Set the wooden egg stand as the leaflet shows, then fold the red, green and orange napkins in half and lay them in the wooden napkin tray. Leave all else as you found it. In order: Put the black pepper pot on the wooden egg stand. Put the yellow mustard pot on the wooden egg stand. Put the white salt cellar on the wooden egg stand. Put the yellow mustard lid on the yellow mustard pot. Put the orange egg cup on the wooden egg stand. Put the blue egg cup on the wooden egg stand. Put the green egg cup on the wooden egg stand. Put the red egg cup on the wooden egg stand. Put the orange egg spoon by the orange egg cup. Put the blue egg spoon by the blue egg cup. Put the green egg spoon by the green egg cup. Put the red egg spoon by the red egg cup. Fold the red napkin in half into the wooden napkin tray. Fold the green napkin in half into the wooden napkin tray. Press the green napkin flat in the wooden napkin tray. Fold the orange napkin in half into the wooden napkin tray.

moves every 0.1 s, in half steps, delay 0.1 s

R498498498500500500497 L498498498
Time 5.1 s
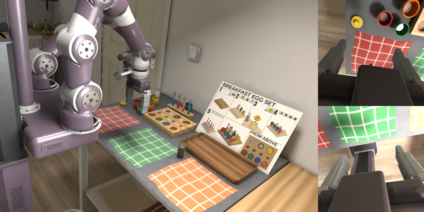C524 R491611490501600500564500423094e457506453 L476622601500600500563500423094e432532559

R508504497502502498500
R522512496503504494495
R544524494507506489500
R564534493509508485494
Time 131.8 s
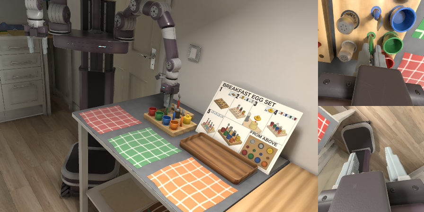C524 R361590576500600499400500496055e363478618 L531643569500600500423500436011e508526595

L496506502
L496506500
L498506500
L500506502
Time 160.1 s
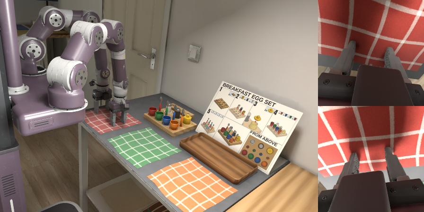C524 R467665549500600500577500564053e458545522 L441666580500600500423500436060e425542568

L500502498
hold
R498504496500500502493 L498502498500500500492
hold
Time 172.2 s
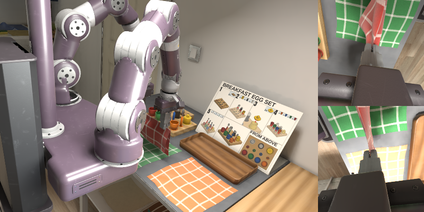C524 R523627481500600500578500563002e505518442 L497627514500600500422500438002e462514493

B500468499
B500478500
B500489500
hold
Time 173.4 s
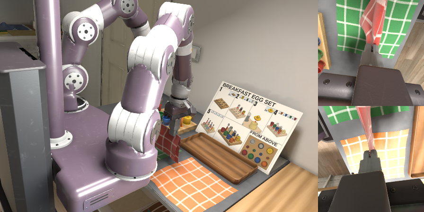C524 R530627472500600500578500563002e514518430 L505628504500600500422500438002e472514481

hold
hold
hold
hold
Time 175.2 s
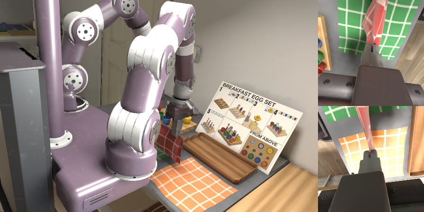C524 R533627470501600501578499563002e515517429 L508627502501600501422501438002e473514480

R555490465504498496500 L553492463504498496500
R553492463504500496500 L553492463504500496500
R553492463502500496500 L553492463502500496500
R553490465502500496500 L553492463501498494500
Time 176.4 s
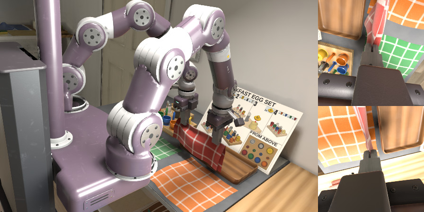C524 R572623458512599510576484563002e530517418 L545623490512599510424516437002e487521470

R559498531509500489500 L557498533509500489500
R557498535509500489500 L555498533509500487500
R553498536509500489500 L553498536509500487500
R553498538509500487500 L554498540509500489500
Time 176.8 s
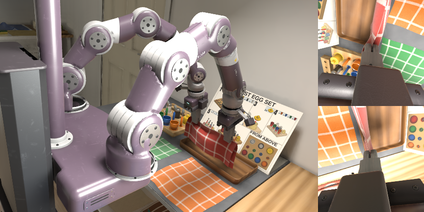C524 R584623465519597516574475562002e535521420 L558623496520597516426525438002e492526472

R554498542509500487500 L552498542509500489500
R552500542509500489500 L550498542509500489500
R550500542509500489500 L548500544509500489500
R550500544509500489500 L548500544509500489500
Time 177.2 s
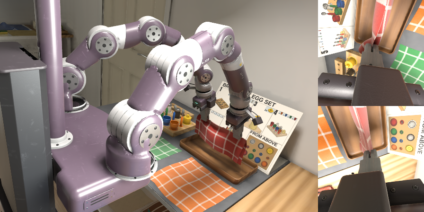C524 R596623474526594522572466560002e540527423 L569623505526594522428534440002e497533474

R548504542507500489500 L548504544509500489500
R546508540507500491500 L546508542507500489500
R537516535 L537516537
R528520528 L529520530
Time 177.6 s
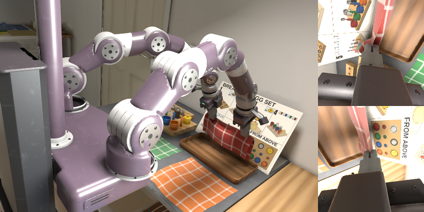C524 R607625482531591527570459558002e545534427 L580625514532591526430541442002e502541478

R520518520 L518516521
R511510513 L509512513
R503504506
R498500500500500498500 L498500502502500500500
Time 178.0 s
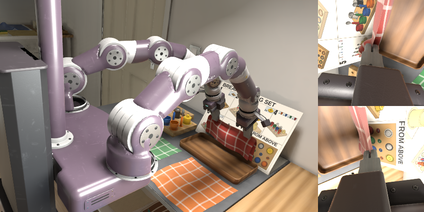C524 R611628486532591527570458558002e548542430 L584629517532591526430542442002e505549480

hold
hold
hold
hold
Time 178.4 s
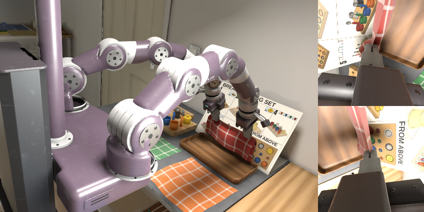C524 R611628486532591527570458558002e548542430 L584629518532591527430542442002e505550480

R496496500 L496498500
L494498503
hold
R498498500
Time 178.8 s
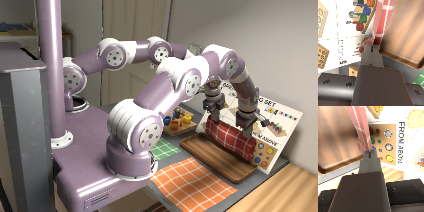C524 R611628486532591527570458558002e548542430 L584629518532591527430542442002e505550481

hold
hold
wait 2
R496504496 L494504497
R492510495 L492510495
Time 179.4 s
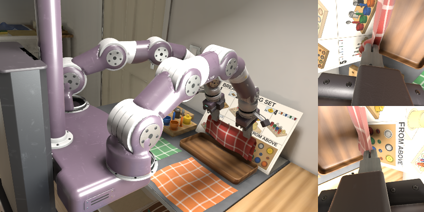C524 R611628487532591527570458558002e548542430 L584629518532591527430542442002e505550481

R487518493 L487518493
R483524489 L483524489
R481524486 L481524486
R478522482 L478522482
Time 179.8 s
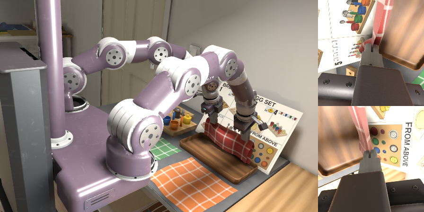C524 R609632485532591527570458558002e548543430 L582633517532591527430542442002e505550480

R476520482 L476522482
R476520482 L476520482
R476522482 L476522482
R476522482 L476520482
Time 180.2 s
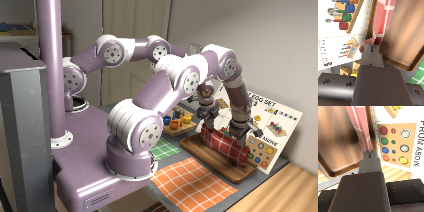C524 R605638482532591527570458558002e547542430 L578638513532591527430542442002e504548479

R478522482 L476522482
R478522482 L478522482
R479520484 L479524484
R479524484 L479524484
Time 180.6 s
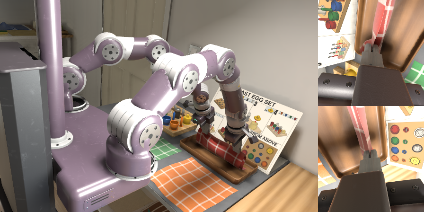C524 R601643478532591527569458558002e546542429 L574643509532591527430542442002e503548477

R481526486 L479526484
R479526484 L481526486498500500500
R481526486498500500500 L481526486
R481526486498500502500 L481526486498500502500
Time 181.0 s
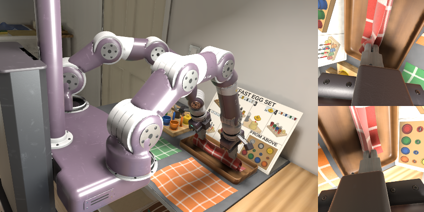C524 R596649475532591527570458558002e546543429 L570649506532591527430542442002e503550476

R483526487 L481528486
R483528487 L483528487
R485526489498500502500 L485526489498500502500
R487520491 L489520493
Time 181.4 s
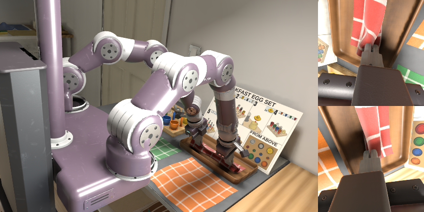C524 R593655472531591526570459559002e546547429 L566656503531591526430541442002e503553475

R489516493 L492516495
R494508497 L492510497
R496502498 L494504499500500500500
R498500498498500500500
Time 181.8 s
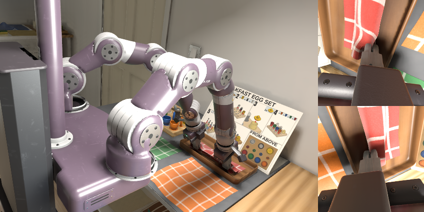C524 R592659471530592526570460559002e546549429 L565660502530592525429540441002e503555475

hold
hold
R500488502 L502488502
R504478506 L504478504
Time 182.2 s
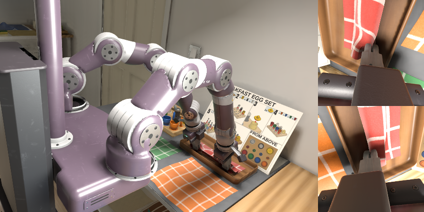C524 R592659471530592525570461559002e546550429 L565660502530592525429539441002e503555475

R511466509502500498500 L509466509502500498500
R515458513 L513458513
R515452513502502498500 L515452515502500498500
R515452515502502498500 L515452513
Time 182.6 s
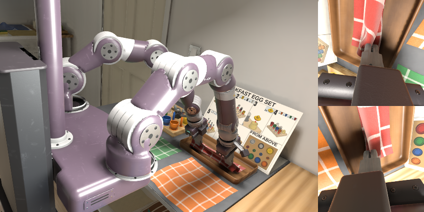C524 R594653473531592526570460559002e546545429 L567653504531591526430540442002e503551475

R515452515502500498500 L517452515502500498500
R517454517502500498500 L517454517
R522458518 L520456518502500498500
R524458520 L522458518
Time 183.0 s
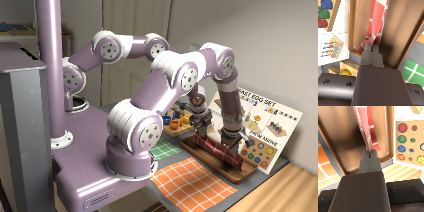C524 R598643476532591527570458558002e545540428 L571644507532591527430542442002e502546476

R524460520 L524460520
R524460522 L524462522
R526462524 L526462524
R526466522 L526464524
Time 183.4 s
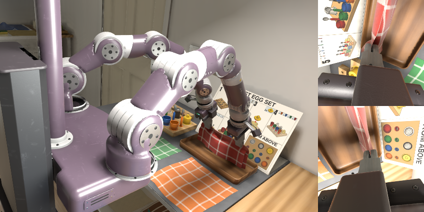C524 R603635480532591527570458558002e545539429 L576635512532591527430542442002e503545478

R526474522 L524474522
R526482522 L524484520
R517490517 L517490517
R511494509 L511494511
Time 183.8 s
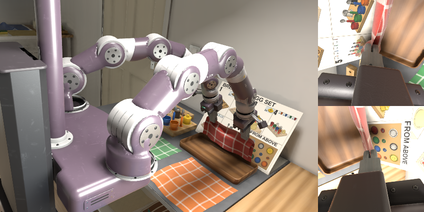C524 R609629485532591526570458558002e547541430 L582630516532591527430542442002e504548480

R504496504 L504496506
hold
R498496500
hold
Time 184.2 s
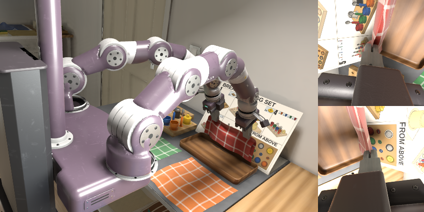C524 R611629487532591527570458558002e548543430 L584629518533591527430542442002e505550481

hold
hold
hold
hold
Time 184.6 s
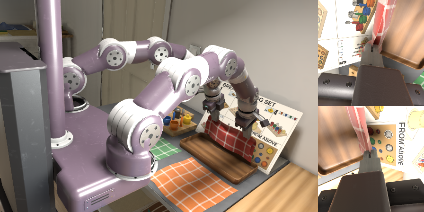C524 R611629487532591527570458558002e548543430 L584629518533591527430542442002e505550481

hold
hold
hold
hold
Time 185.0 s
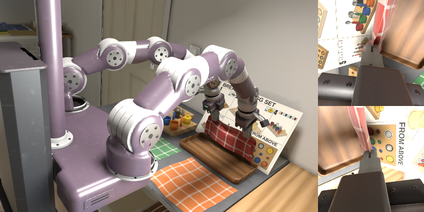C524 R611629487532591527570458558002e548542430 L584629518533591527430542442002e505550481

hold
R496504498 L496502498
R494510497 L494508497
R491516493 L489516493
R487520491 L487522491
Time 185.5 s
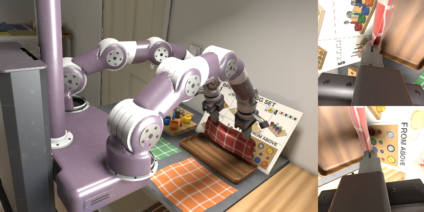C524 R610630486532591527570458558002e548543431 L584631518533591527430542442002e505550481

R485522487 L485524489
R483522487 L483522487
R483520485 L481520486
R481518486 L481518486
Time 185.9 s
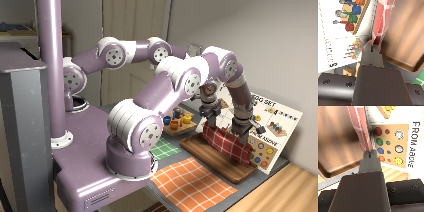C524 R608636484532591527570458558002e548543430 L581636515533590527430543442002e505550480

R481520486 L481520486
R483518487 L481520486
R481520486 L483520485
R483518485 L483520485
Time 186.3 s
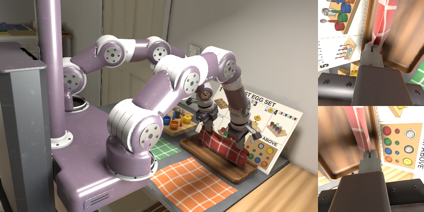C524 R604640481532591527570458558002e547543430 L577641512533591527430543442002e504550479

R483516487 L483516487
R485514489 L485514491
R489510491 L487510493
R494506495 L492506495
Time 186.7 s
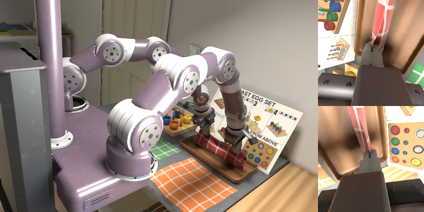C524 R601644479532591527570458558002e547544430 L575645510533591527430542442002e504550478

R496502496
hold
hold
hold
R500490502 L500492502
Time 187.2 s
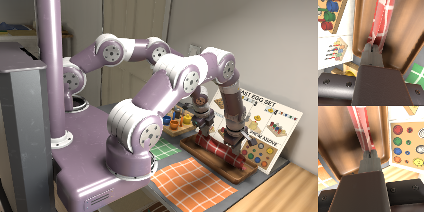C524 R601645478532591527570458558002e547544430 L574645510533591527430542442002e504550477

R502484504502500498500 L502484504
R507474507 L507474507502500498500
R509468509502500498500 L509468509
R511464511502500496500 L511464509504500498500
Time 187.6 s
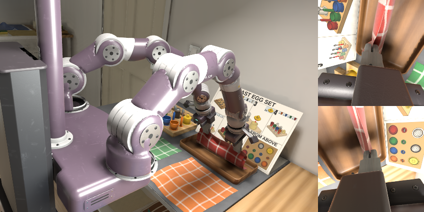C524 R602641480533590528570457557002e546543429 L576642511533590528431543443002e504549478

R513464511 L511464509504500498500
R511462509502500498500 L511464511502500496500
R511464509504500498500 L509464511502500496500
R511466511504500496500 L511464511504498496500
